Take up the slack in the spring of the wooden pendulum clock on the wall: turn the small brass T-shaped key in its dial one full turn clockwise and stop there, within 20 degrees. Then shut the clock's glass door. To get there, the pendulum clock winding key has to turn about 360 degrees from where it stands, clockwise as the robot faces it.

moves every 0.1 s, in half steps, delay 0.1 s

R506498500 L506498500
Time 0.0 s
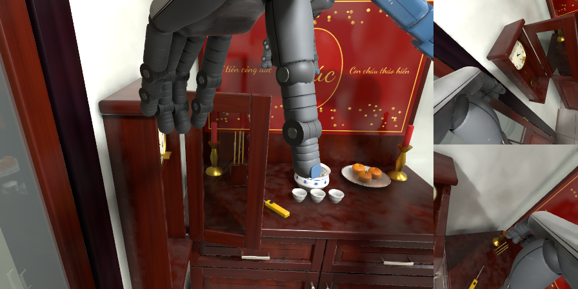C524 R552529453500600500433500574137t521485675i530648677m506649678r482650673l460647646e669512470 L508529319500600500567500426136t521515675i530352677m506351678r482350673l460353646e560519203

hold
Li501500500m501500500r500515502l500503502
Li503500500m502500500r501559491l502531509
Li503500500m503500500r502583458l509576494
Lr503568425l510585454
Lr502529437l506551436
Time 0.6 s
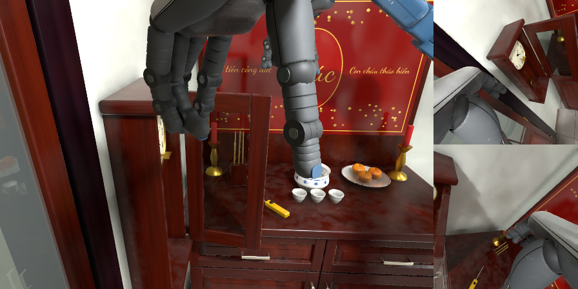C524 R552529453500600500433501574137t521485675i530648677m506649678r482650673l460647646e669512470 L508529319500600500567499426136t521516675i533352677m509351678r484439627l468433636e560519203

Lr501505468l501513452
Ll500499483
Li501502501r501500497l501498492
L502500510502504506500t500496501i501507501m500504500
L499506529507508512500t500493502i500510501m500507500
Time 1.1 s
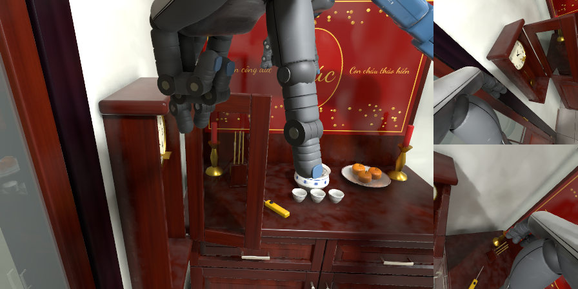C524 R552529452500600500433501574137t521485675i530648677m506649678r482650673l460647646e669512470 L508529320499600500567501425136t521515676i534355678m509352678r486443594l470444585e560520203

L494512548511512517500t500491501i500510500m500510500
L492518562516518522500t500490500i500509499m500510500
L490522569520520526500t500490500i500510500m500510500
L491522571522520527500t500490500i500510500m500510500
L491522571522520527500t500490500i500510500m500511500
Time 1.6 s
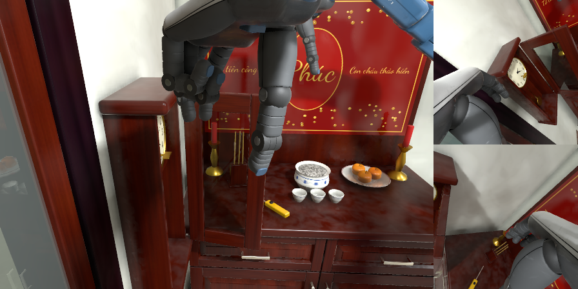C524 R552529453501600500433501574137t521485675i530648677m506649678r482650673l460647646e669512470 L503534337480597516552524418107t522499677i534373678m509368678r486443594l470444585e550532204

L492522573522520527500t500489500i500510500m500511500
L491522576522520527500t500490500i500510500m500511500e452566520
L491522576522518527500t500490500i500511500m500510500
R504498500 L492520579525516528500t500490500i500511500m500510500
L492520584527514528500t500490500i500511500m500511500
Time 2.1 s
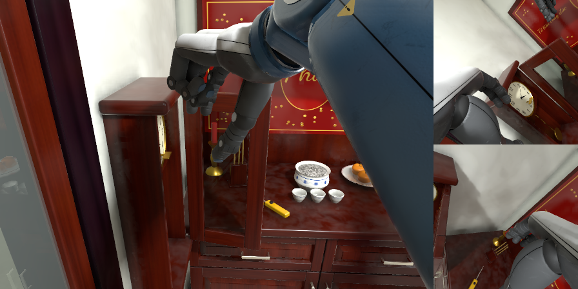C524 R552529452500600500433500574137t521485675i530648677m506649678r482650673l460647646e669512470 L499540358462584538528550418073t522482677i534390678m509386678r486443594l470444585e539547209

L491520586529510527500t500490500i500510500m500511500
L492522588531508526500t500490500i500510500m500511500
L496520588532506524500t500490500i500510500m500510500
L497518586531504522500t500490500i500510500m500510500
L498518583531502522500t500490500i500505500m500506500
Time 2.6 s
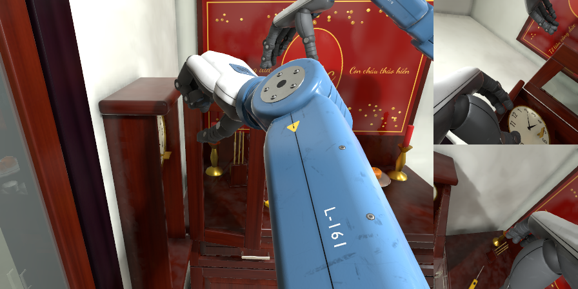C524 R552529452500600500433500574137t521485675i530648677m506649678r482650673l460647646e669512470 L495544383449562560510573433040t522467677i534407678m509403678r486443594l470444585e526565220

L499520579530498520500t500490500i500504500m500505500
L501522574529496518500t500495500m500504500
L502528566527492517500t500499500i500501500m500501500e468634594
L503534558526488515500t500493498i500504499m500504499r499499498l500500498e482628590
L507540552526484515500t500498500i501500500m500501500r499500500l500501500e494632589
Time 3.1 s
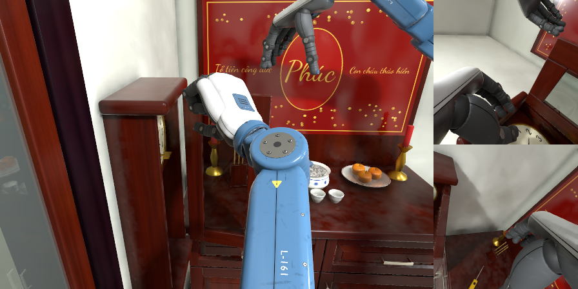C524 R552529453501600500433501574137t521485675i530648677m506649678r482650673l460647646e669512470 L493550402439537570500588453026t522457677i534411678m509409678r486443593l470444584e517596242

L507548543523482514500i500499500l500500501e511642593
L509552535521478513500r500500501
L509562527519474509500t500501500
L511570521518470507500
L509574516518466507500e577642589
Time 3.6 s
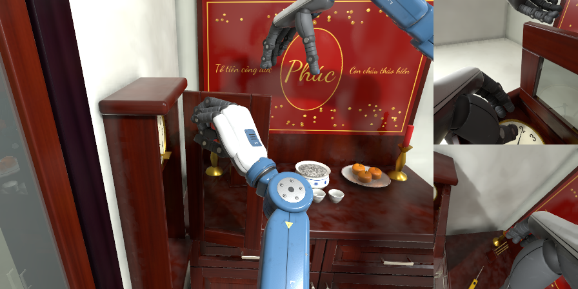C524 R552529453501600500433501574137t521485675i530648677m506649678r482650673l460647646e669512470 L493564409422517561499596471025t522456677i534410678m509410678r486443594l469444585e526633265

L504576514518466507500e585626583
L489568511517468508500e581604572
L476558510515474509500e565576561
L462536507510482509500e536538539
L454516504505490507500
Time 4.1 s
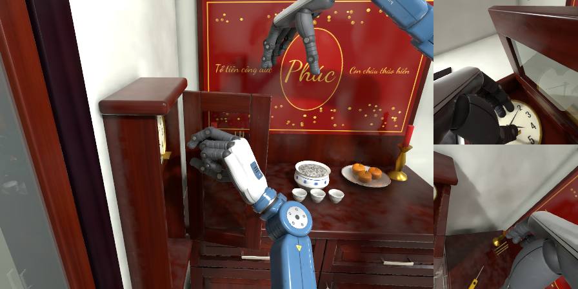C524 R552529453500600500433501574137t521485675i530648677m506649678r482650673l460647646e669512470 L487579411409504541497599484025t522457677i534410678m509410678r486443594l469444585e543656279

L459502500504496505500
L472500501
L487498501
hold
hold
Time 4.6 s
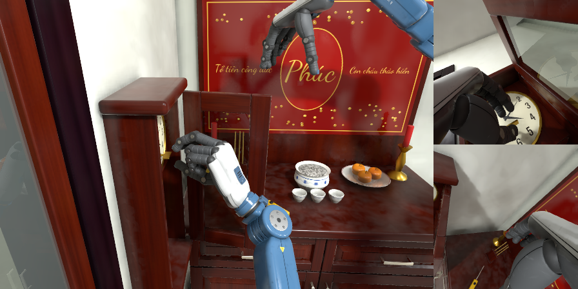C524 R552529452501600500433501574137t521485675i530648677m506649678r482650673l460647646e669512470 L480580411408501540495599486025t522457677i534410678m509410678r486443594l469444585e543656280

hold
hold
hold
L504496498
L506494498
hold
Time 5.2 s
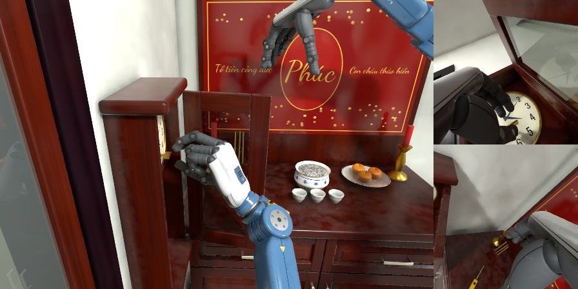C524 R552529452500600500433501574137t521485675i530648677m506649678r482650673l460647646e669512470 L480580411408501540495599486025t522457677i534410678m509410678r486443594l469444585e543656280

hold
hold
hold
L495498498t500496500i500503500m500503500
L485498495t500495500i500505500m500505500
L480498498t500495500m500505500
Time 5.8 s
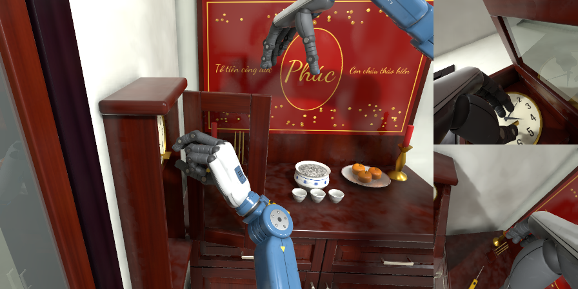C524 R552529453500600500433501574137t521485675i530648677m506649678r482650673l460647646e669512470 L479580411408501540495599486022t522455677i534412678m509412678r486443594l469444585e542656280

L478498500t500495500i500505500m500505500
L483496501t500496500i500505500m500505500
L491496499t500496500i500505500m500505500
Lt500495500i500505500m500505500
L504496498t499495500i500505500m500505500
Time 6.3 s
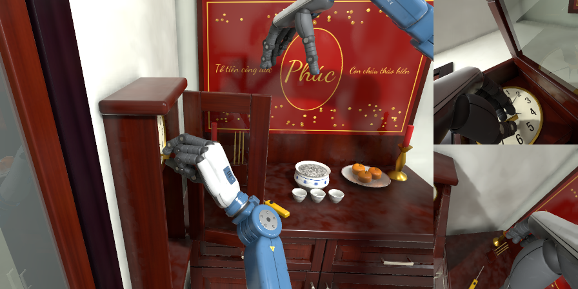C524 R552529452500600500433501574137t521485675i530648677m506649678r482650673l460647646e669512470 L473580411408501540495599486008t522448677i534419678m509419678r486443594l469444585e541654280

Lt499495500i500500499m500505500
Lt500494498i499504499m500503499l501500499
L503498501496500502500t502479492i497511496m500508495r500499496l501500497
L503496501492500501500t504467485i496519493m499514491r500500496l501500496
L504496500481500501500t504463482i496520491m499516490r500500496l501499496e471470482
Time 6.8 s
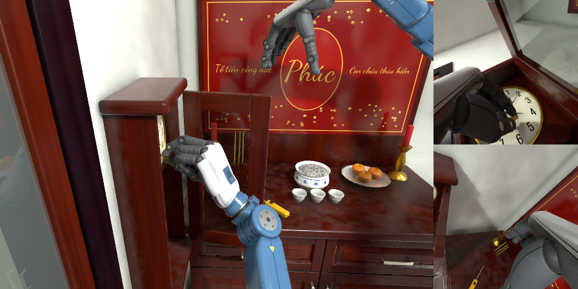C524 R552529452500600500433501574137t521485675i530648677m506649678r482650673l460647646e669512470 L473580411408501540495599485000t522444677i534421678m509425678r486443593l470444584e541654279

L504494500468498502500t504463482i496521491m498516491r500500496l501499496
L504494500454496504500t504463483r500500496
L505492502444494506500r500499496l500499497
L505494502439490509500r500499496l500499497e426396468
L506496504438490513500
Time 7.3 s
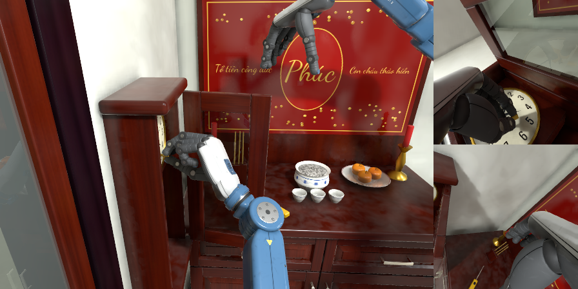C524 R552529452500600500433500574137t521485675i530648677m506649678r482650673l460647646e669512470 L473579411406511533492586449000t522443676i535422678m507425677r486442585l470442577e525634269

L506496504439490515500r500499496l500499497
L506498504440490517500
L505500502441492520500r499499497l500499497
L505500502442494522500
R506496500 L504502500443494524500t503464483r499498499e472436505
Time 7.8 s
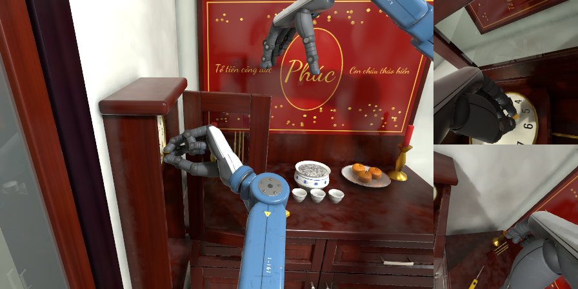C524 R552529453500600500433501574137t521485675i530648677m506649678r482650673l460647646e669512470 L473579412402508517488544411000t522442676i535422678m507425677r486441580l469441573e514613268

L504502498443496524500
L504502498443500524500
L503502497443502524500
L502500495443504524500
L501500493442506522500
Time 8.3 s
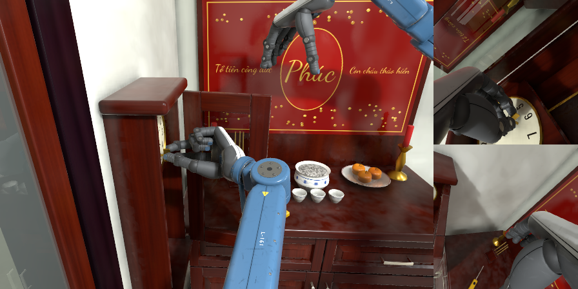C524 R552529453500600500433501574137t521485675i530648677m506649678r482650673l460647646e669512470 L474580412401493515485490402000t522442676i535422678m507425677r485440580l469441572e508599268

L503500492441508520500
L503498492442508516500
L501496491441508514500
L501494491440510512500i494522491r500499499
L501494491439510510500
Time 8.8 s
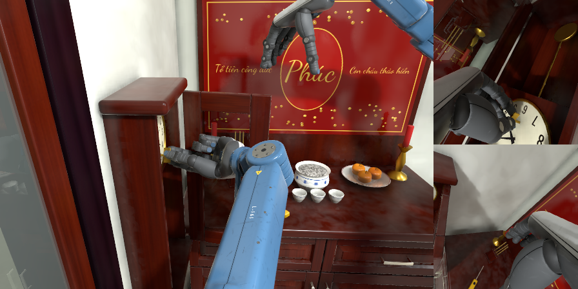C524 R552529453500600500433501574137t521485675i530648677m506649678r482650673l460647646e669512470 L474580412405487529485438423000t522442676i535422678m507425677r485440580l469441572e505586269

L501492493439508509500
L501490493438506507500
L502488495437504505500t502464483m501514493
L500488496438502502500i495523490m501511495
L500488496440500502500e491456582
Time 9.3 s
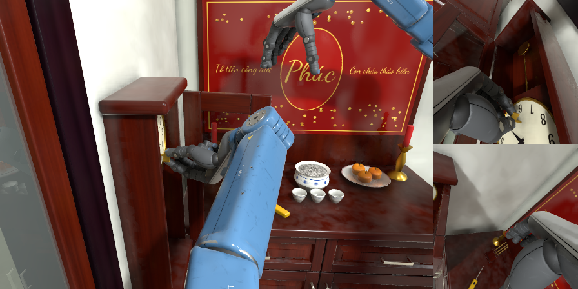C524 R552529453500600500433501574137t521485675i530648677m506649678r482650673l460647646e669512470 L474580411409498541486407465000t522442676i534422679m508428675r486439579l469441572e503577277

L500488496447498503500m499510495e495456580
L500488496453496502500
L500488496464496502500
L500490496475496502500
hold
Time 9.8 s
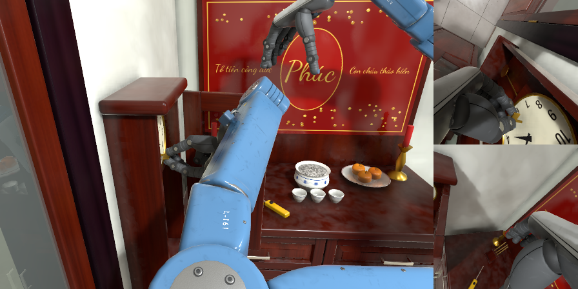C524 R552529453500600500433501574137t521485675i530648677m506649678r482650673l460647646e669511470 L474580412410516540488402513000t523442676i535423678m509428675r486439579l469441572e502566294

L500492494496496502500
hold
R503498497 Lm498509496
L503496497500500500500
hold
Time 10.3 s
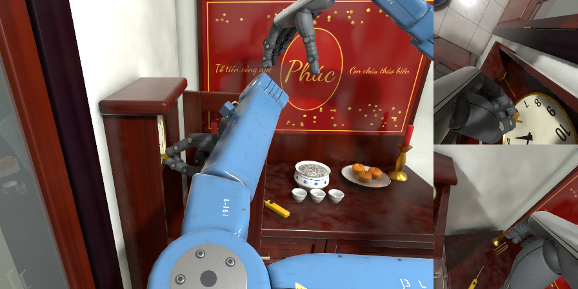C524 R552529453500600500433501574137t521485675i530648677m506649678r482650673l460647646e669511470 L474580412410518538487402517000t523442676i535423678m509428675r486439579l469441572e502566295

hold
hold
L504496500500500500500
hold
hold
